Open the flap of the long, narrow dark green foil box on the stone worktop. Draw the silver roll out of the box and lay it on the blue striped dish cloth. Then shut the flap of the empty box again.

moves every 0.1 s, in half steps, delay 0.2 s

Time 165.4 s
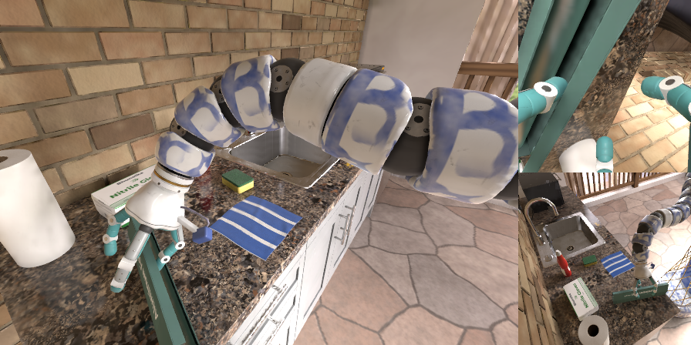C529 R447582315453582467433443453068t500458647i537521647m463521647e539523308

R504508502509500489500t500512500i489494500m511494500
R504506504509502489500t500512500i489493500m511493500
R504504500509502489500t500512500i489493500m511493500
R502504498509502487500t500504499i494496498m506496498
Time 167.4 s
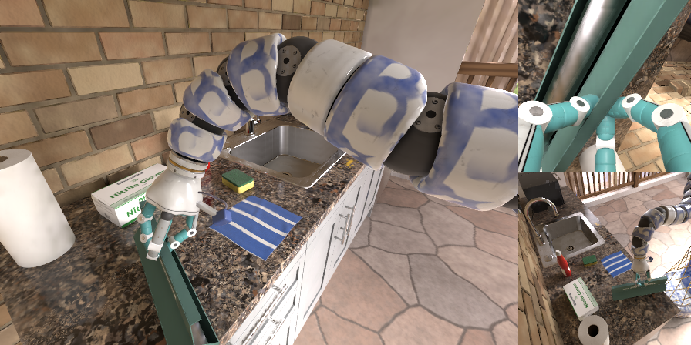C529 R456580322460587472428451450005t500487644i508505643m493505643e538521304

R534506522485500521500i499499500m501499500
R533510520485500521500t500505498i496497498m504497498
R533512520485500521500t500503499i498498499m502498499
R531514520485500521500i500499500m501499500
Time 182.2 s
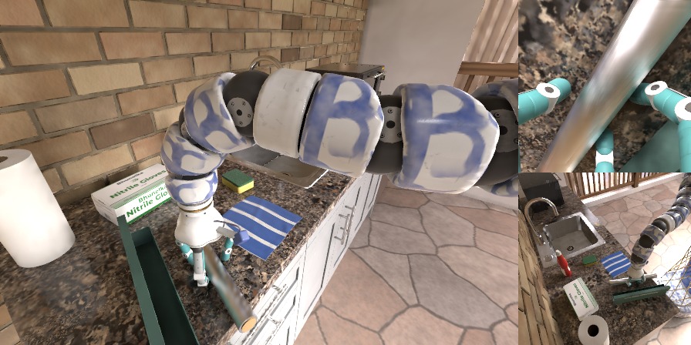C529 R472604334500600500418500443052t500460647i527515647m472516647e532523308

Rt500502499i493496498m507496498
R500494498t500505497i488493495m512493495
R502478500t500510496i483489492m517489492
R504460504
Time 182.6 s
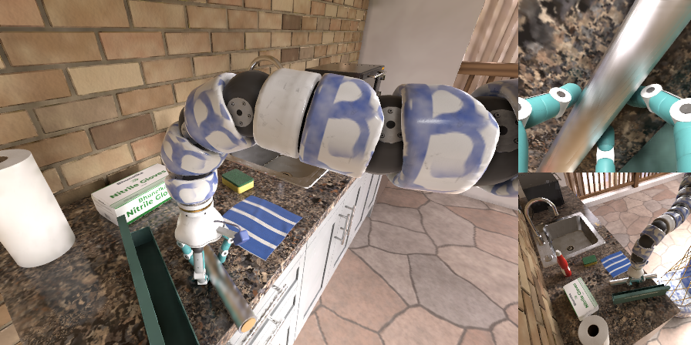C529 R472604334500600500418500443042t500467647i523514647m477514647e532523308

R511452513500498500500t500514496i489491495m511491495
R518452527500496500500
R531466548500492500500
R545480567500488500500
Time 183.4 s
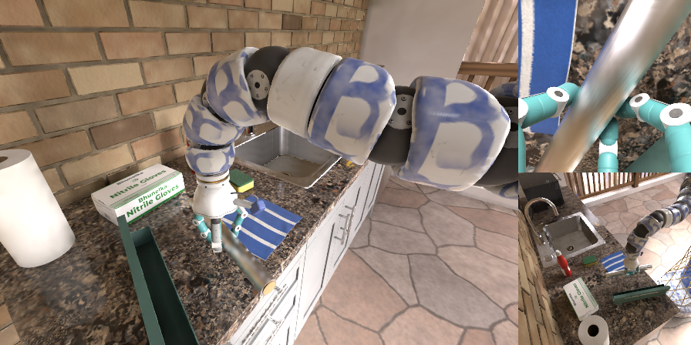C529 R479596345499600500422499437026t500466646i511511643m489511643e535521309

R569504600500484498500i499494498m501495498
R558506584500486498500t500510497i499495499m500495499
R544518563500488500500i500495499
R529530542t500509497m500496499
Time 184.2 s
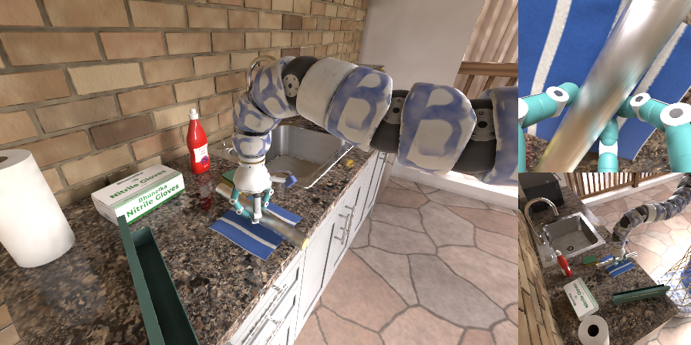C529 R495602370500600500431499427028t500466646i511511643m489511643e544525325

R502504498t500511497i498494498
Rm502494498
hold
Ri498494498
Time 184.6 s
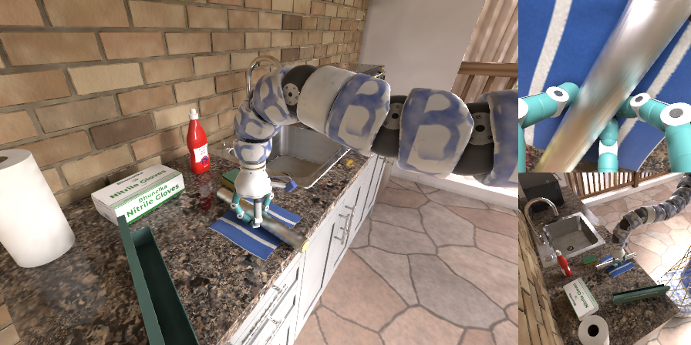C529 R495605370500600500431500427027t500466646i511511643m489511643e545527326

R500498498i498495498m502495498
Rt500505498i506500501m494500501
Rt500493500i521508504m480508504
Rt500485500i530514504m470514504
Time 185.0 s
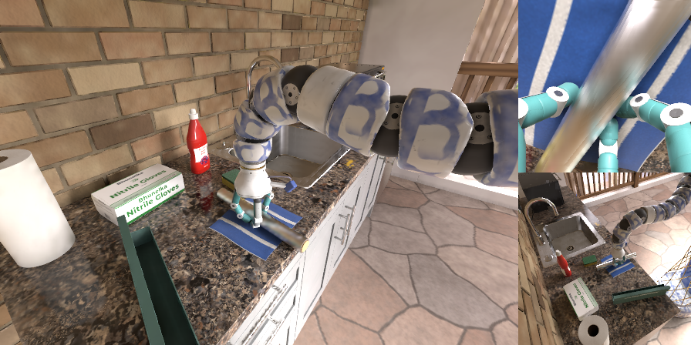C529 R495605370500600500431500427027t500466646i511511643m489511643e545527326

Rt500483500i529513502m471513502
Rt500490500i517508500m483508500
hold
hold
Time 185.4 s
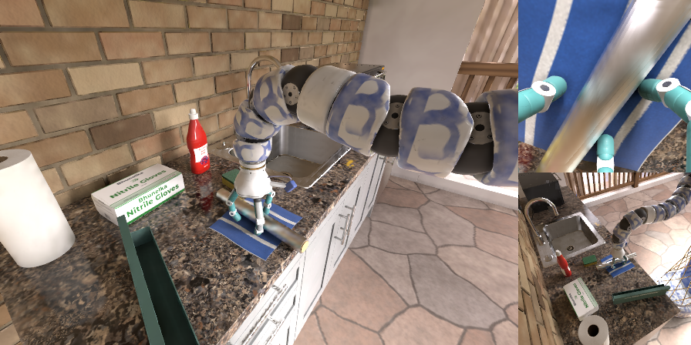C529 R495605370500600500431500427078t500451646i539524647m460524647e545527326

R500496496
R500478496
R500458496
R498434494
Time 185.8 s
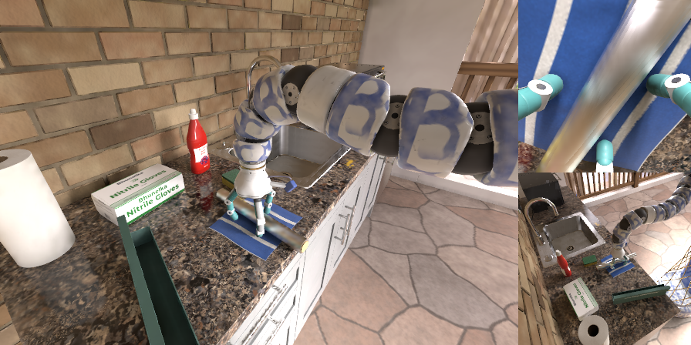C529 R495604370500600500431500427084t500450646i544525646m456525647e545527326

R493422488498500500500e491452491
R484422477498502502500e485448489
R474432466496504504500e487452487
R462448446494508506500e484466475
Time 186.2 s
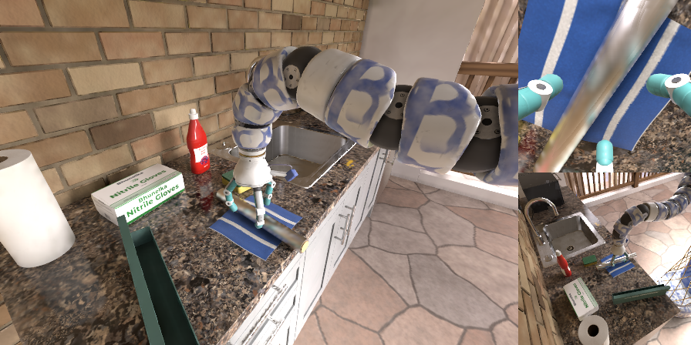C529 R495595369499600500431500427084t500450646i544525646m456525647e543523324

R449458431493510509500e482474471
R434466412491512511500e479480463
R425472399489512513500e479482461
R418474391487514513500e481486457
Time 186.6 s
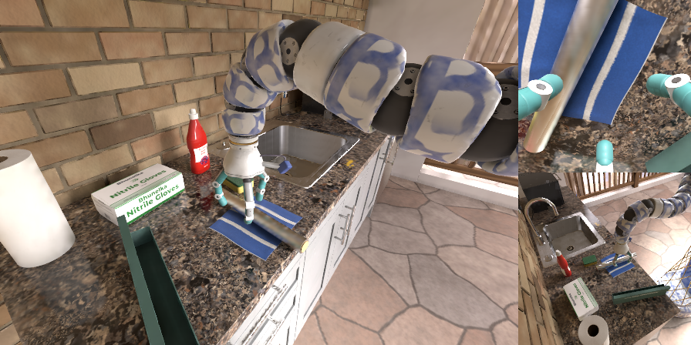C529 R489587361496600497429495430084t500450646i544525646m456525647e541517320

R416474387487514515500
R416474387487514515500
R416474387487514515500
R414476390489512513500
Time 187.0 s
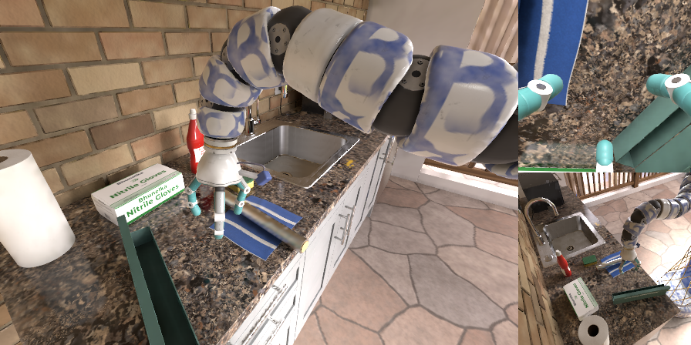C529 R476583345488599492424486436084t500450646i544525646m456525647e538514313

R413482394489512511500
R409488402493508509500
R408496412494506506500
R421498431
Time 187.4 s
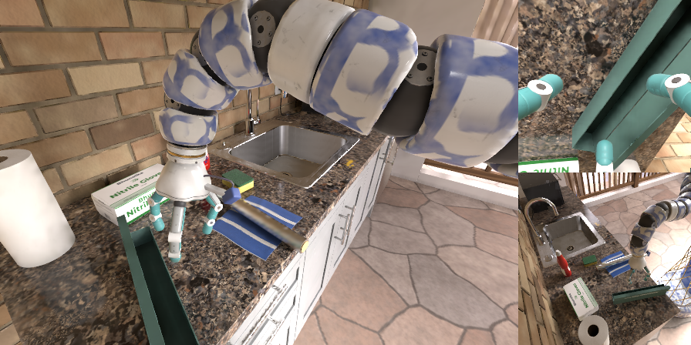C529 R462580328482597487421477442084t500450646i544525646m456525647e534512307

R438502446
R460498469
hold
hold
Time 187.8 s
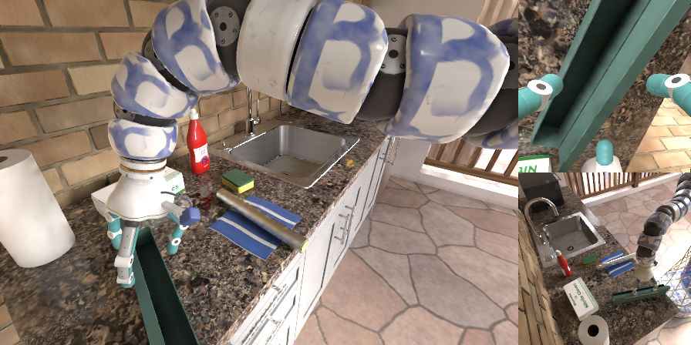C529 R449579317480597486421475444084t500450646i544525646m456525647e528509309

R496496498
hold
hold
R500516498
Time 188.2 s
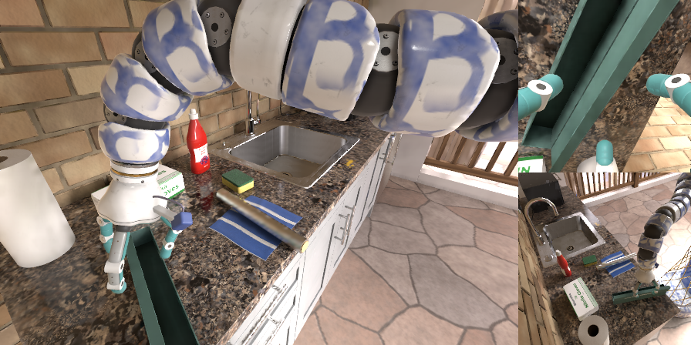C529 R448580316479597485421475445084t500450646i544525646m456525647e527508310

R500534500
R504544502
R510540505
R519528511
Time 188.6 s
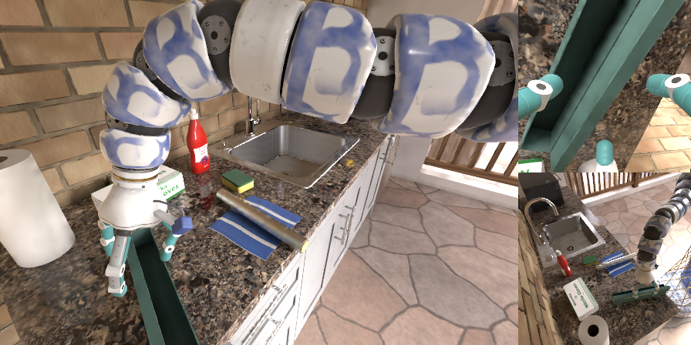C529 R448583316479597485421474445084t500450646i544525646m456525647e527509310

R527514516
R533506520
R538502523
R538504521
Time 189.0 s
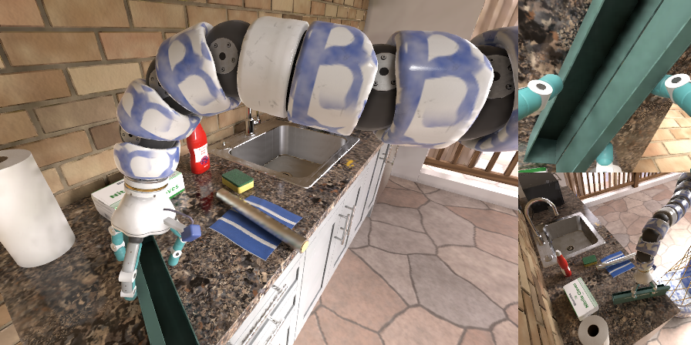C529 R450587318479597485421474444084t500450646i544525646m456525647e528512311

R536508524e521524483
R531516520e517528483
R527522516
R523524514
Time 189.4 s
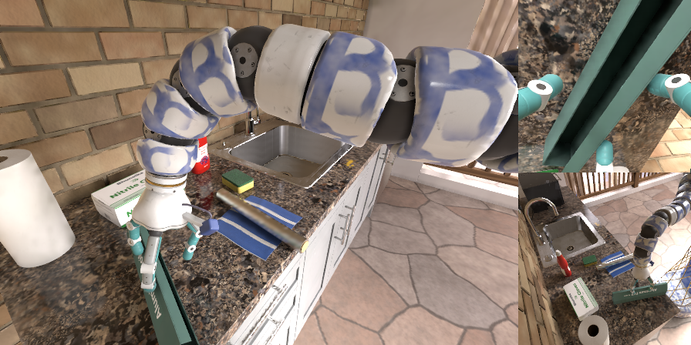C529 R456588322479597485421474444084t500450646i544525646m456525647e532515309

R521526511
R517526509
R513526507
R508520503
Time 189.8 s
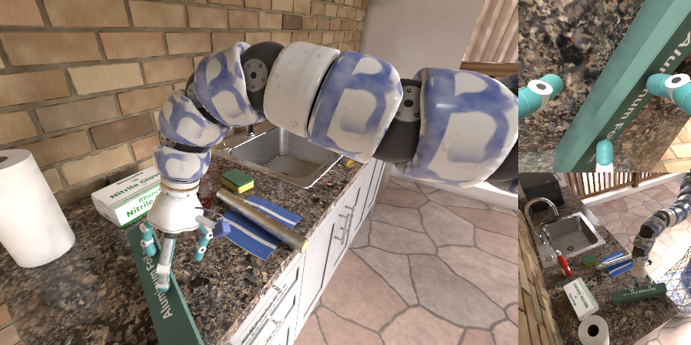C529 R459592325479597485421474445084t500450646i544525646m456525647e534519307

hold
hold
hold
hold
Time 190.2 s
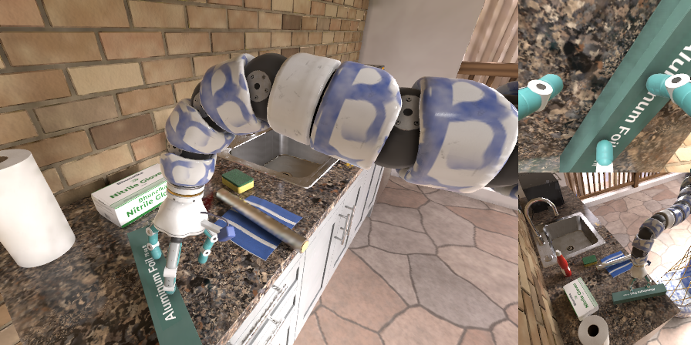C529 R461595326479597485421474444085t500450646i544525646m456525646e535521307

Rm501499500
R502490498t500488500i511506500m489506500
R506472500t500475500i525514499m476514499
R508444503t500471500i526515499m473515499
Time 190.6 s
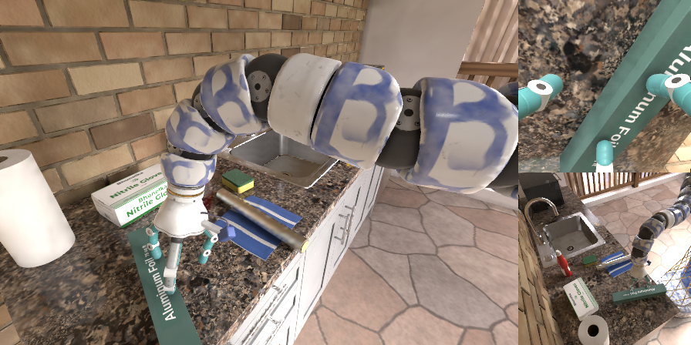C529 R461595326479597485421474444085t500450646i544525646m456525646e535521307

R513414507i518511499m481511499
R517394509i507504500m493504500
R519388511t500497500e487452481
R517394509t500499500e485460483
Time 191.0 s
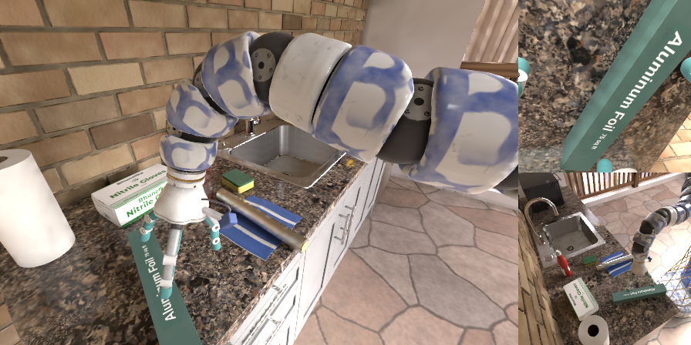C529 R462586326479597485421474445142t500419647i571541646m428541646e535518305

R513410507
R508434503
hold
R502482500
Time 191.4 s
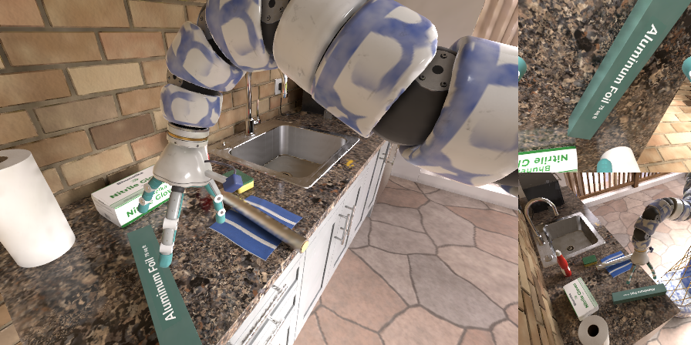C529 R464570328478597485421474445142t500418647i571541647m429541647e533512302

hold
hold
hold
hold
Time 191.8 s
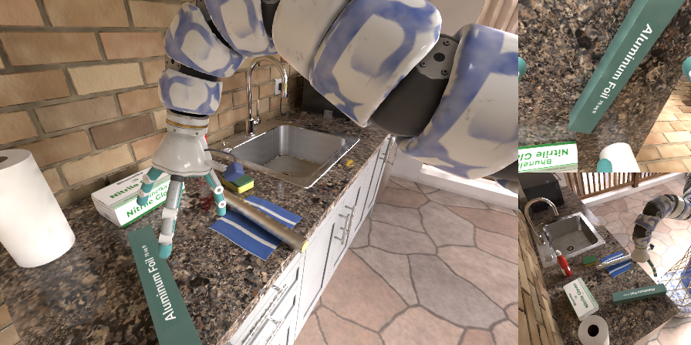C529 R465567328479597485421474444142t500418647i571541647m429541647e533510301

hold
hold
hold
hold
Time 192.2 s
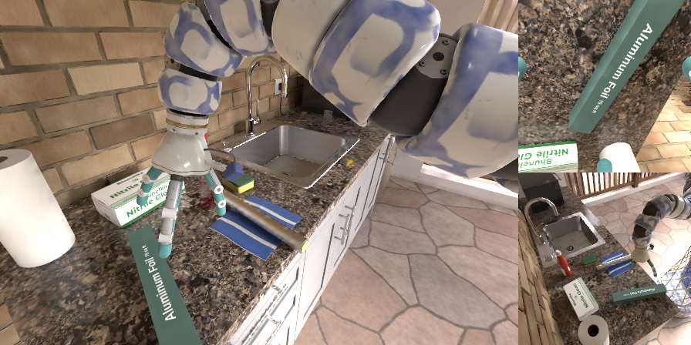C529 R465567328479597485421474444142t500418647i571541647m429541647e532510302

hold
hold
hold
hold
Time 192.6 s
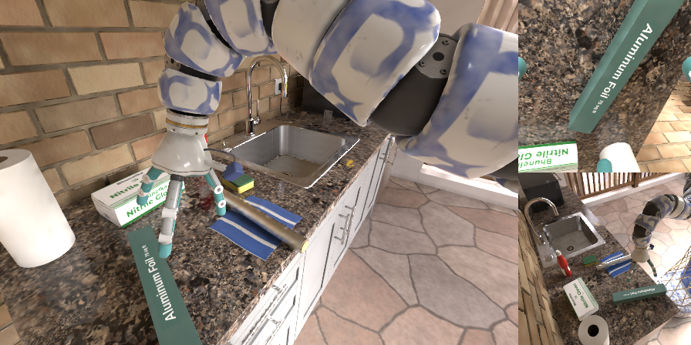C529 R465567328479597485421474444142t500418647i571541647m429541647e533510302

hold
hold
hold
hold
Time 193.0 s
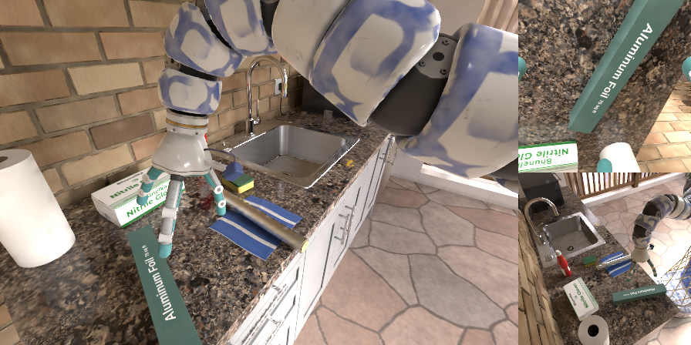C529 R465567328479597485421474444142t500418647i571541647m429541647e533510302

done
